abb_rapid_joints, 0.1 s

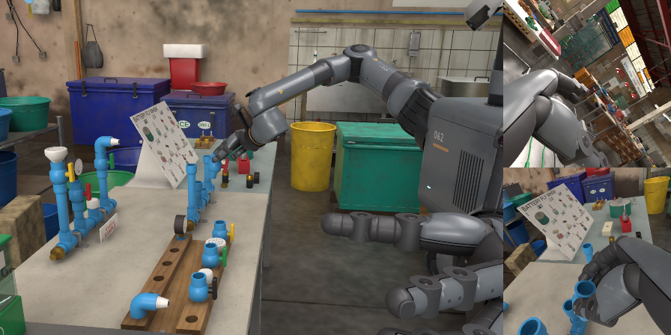R joints 112 97 -119 115 -135 80 -14, 560 -452 155, 73 -16 -66, -21 -98 0, 22, tips 17 28 123, 25 66 125, 6 68 124, -14 43 56. L joints -8 39 23 135 -13 -59 139, 495 503 344, 100 0 7, 0 -100 1, 96, tips 17 13 122, 29 -106 123, 6 -107 125, -18 -107 121. Torso joints 549. Base. Camera 595 738 479, -11 -95 -29, -99 10 2
T_ROB_R: MoveAbsJ [112.2,97.3,-118.9,115.4,-134.5,79.7,-14.2], vmax, fine, tool0;
T_ROB_R: g_MoveTo 22.0;
T_ROB_R: Set_thumb [16.8,28.4,123.2];
T_ROB_R: Set_index [25.2,66.2,125.0];
T_ROB_R: Set_middle [5.6,67.6,123.7];
T_ROB_R: Set_ring [-13.6,43.3,56.0];
T_ROB_L: MoveAbsJ [-8.4,39.2,22.5,134.7,-13.1,-58.9,139.3], vmax, fine, tool0;
T_ROB_L: g_MoveTo 96.0;
T_ROB_L: Set_thumb [16.8,12.6,122.0];
T_ROB_L: Set_index [29.1,-106.0,123.5];
T_ROB_L: Set_middle [5.6,-106.9,124.6];
T_ROB_L: Set_ring [-18.0,-107.0,121.0];
Set_torso [548.8];
Set_base [0.0,0.0,0.0];

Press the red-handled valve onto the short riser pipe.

T_ROB_R: MoveAbsJ [111.6,99.7,-119.2,115.3,-135.8,78.2,-15.6], vmax, fine, tool0;
T_ROB_R: g_MoveTo 7.0;
T_ROB_R: Set_thumb [20.7,54.4,114.1];
T_ROB_R: Set_index [24.3,49.3,119.6];
T_ROB_R: Set_middle [5.6,57.6,119.8];
T_ROB_R: Set_ring [-13.4,43.4,56.0];
T_ROB_L: MoveAbsJ [-8.4,39.2,22.5,134.5,-13.1,-58.9,139.3], vmax, fine, tool0;
T_ROB_L: Set_index [29.1,-105.9,123.5];
